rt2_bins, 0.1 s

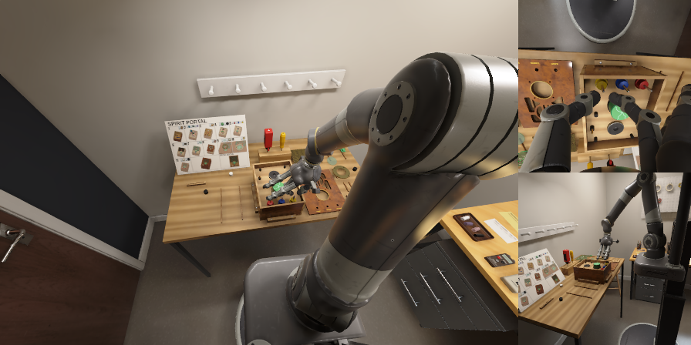R 428 -46 175, 0 13 -99, -6 99 13, 14, tips 0 -20 175, 30 125 157, 0 18 178, -30 123 159. Base. Head -5 50. Camera 16 150 823, 63 -6 -77, -9 -100 0

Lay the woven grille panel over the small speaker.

0 128 128 128 128 128 128 224 128 125 130 128 128 128 128 132 130 128 128 128 128 128 128 128 128
